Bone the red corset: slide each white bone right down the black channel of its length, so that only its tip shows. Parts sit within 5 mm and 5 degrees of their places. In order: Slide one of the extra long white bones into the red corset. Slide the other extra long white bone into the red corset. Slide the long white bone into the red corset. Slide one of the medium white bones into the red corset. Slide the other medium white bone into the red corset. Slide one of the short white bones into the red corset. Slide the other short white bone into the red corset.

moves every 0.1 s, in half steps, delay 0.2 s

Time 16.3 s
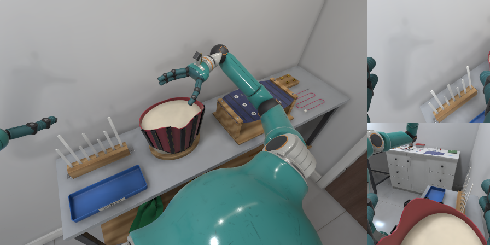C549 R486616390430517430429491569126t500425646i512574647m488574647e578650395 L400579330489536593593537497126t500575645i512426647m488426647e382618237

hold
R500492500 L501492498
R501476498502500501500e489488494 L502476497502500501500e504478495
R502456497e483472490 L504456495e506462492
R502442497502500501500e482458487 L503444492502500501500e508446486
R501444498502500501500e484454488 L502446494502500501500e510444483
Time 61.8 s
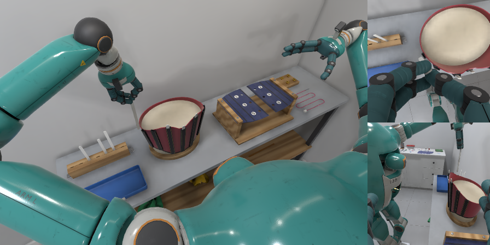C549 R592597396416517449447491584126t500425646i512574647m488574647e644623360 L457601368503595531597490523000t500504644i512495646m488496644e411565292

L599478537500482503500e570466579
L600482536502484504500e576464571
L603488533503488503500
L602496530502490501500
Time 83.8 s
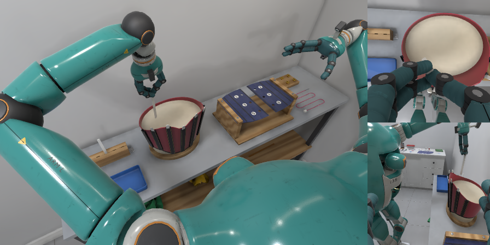C549 R592597396416517448447491584126t500425646i512574647m488574647e644623360 L472606379494596526589493545000t500505644i512496646m488497645e423563312

L596504551503470503500
L596506551505472504500
L597510549503472505500
L594512544502474504500
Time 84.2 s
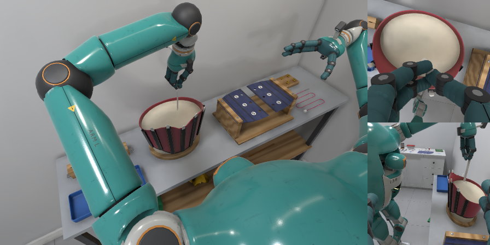C549 R592597396416517448447491584126t500425646i512574647m488574647e644623360 L493606389485596525577495564000t500505644i512496646m488497645e443559328

L580514535503480503500
L562514528503486503500
L542512519502490501500
L526508509501494498500
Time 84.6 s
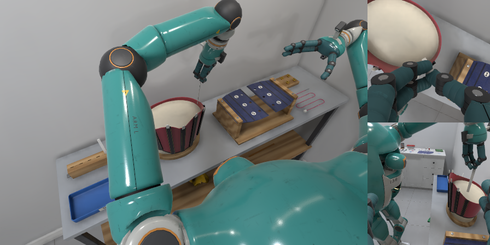C549 R592597396416517448447491584126t500425646i512574647m488574647e644623360 L513609398478595522563497577000t500505644i512496646m488497645e468560338

L513504503
L504502501
L502500501502500501500
L500500500
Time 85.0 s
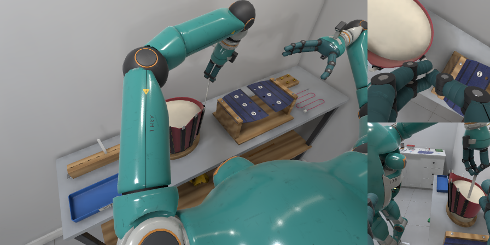C549 R592597396416517448447491584126t500425646i512574647m488574647e644623360 L520611401477595521559496581000t500505644i512496646m488497645e476562340

L500500500
L503508500499496504500
L506516499498494506500
L506514499498494506500
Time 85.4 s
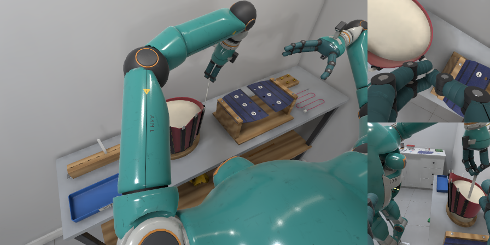C549 R592597396416517449447491584126t500425646i512574647m488574647e644623360 L520611401476595522559496581000t500505644i512496646m488497645e476562340

L503510500499496504500
L500510500
L497514500t500493497i500510495
L497516500
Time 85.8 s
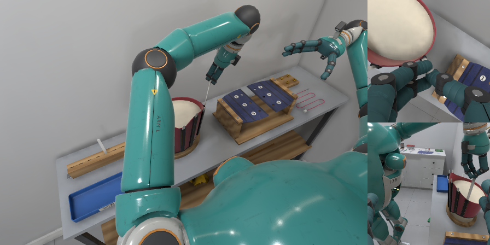C549 R592597396416517449447491584126t500425646i512574647m488574647e644623360 L521614401471594520556500583000t500505644i512496646m488497645e480563341

L497514500
L500508500
L500504500
hold
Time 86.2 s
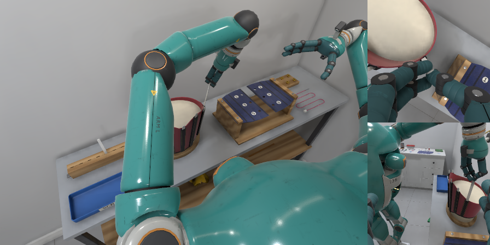C549 R592597396416517449447491584126t500425646i512574647m488574647e644623360 L520616401471594520555499583000t500505644i512497646m488497645e480564342

hold
L497510500497500500500
L496522499493498499500
L494536501490498500500
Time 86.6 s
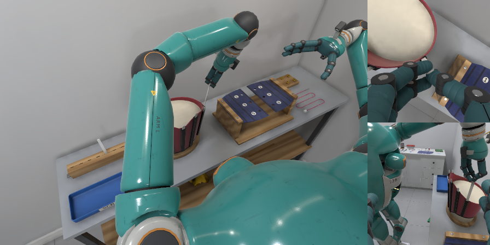C549 R592597396416517449447491584126t500425646i512574647m488574647e644623360 L520617401471594520555500583000t500505644i512497646m488497645e479565342

L494544501489498501500
L493552499489498501500
L492556501487498500500
L492560501486498499500
